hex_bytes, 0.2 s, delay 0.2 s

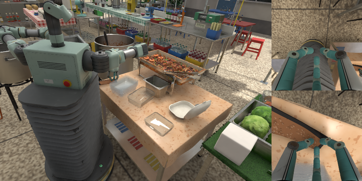R -160 725 1233, 0 100 0, 90 0 44, 20, tips 0 -18 147, 15 9 146, -16 9 147. L -626 578 1214, 0 100 0, 37 0 93, 22, tips 0 19 147, 16 -10 146, -16 -10 147. Camera 1449, 3 56 83, 100 -5 0

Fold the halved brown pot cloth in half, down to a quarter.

7DA76A811800800800DCE800800800800800800800800800800800800800800800D8B800800800800800800800800800
